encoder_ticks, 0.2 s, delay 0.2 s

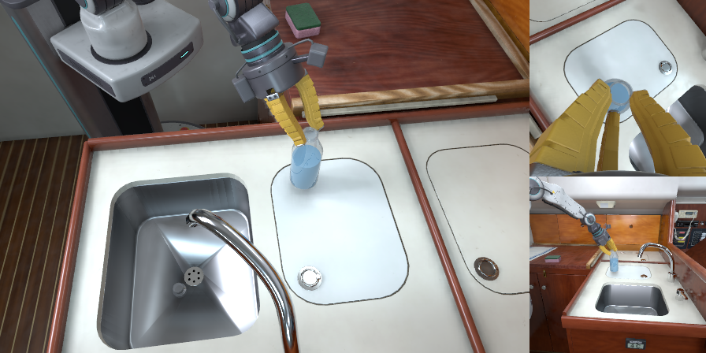R joints 4 29 96 17 150, 640 -35 1036, 61 -4 -79, 34 -89 31, 25. Torso joints 477. Camera 825 -386 1526, -32 42 -85, 78 62 1
2088,2380,3138,2244,3754,25,477

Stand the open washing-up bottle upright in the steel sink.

2183,2331,3212,2215,3759,4,477
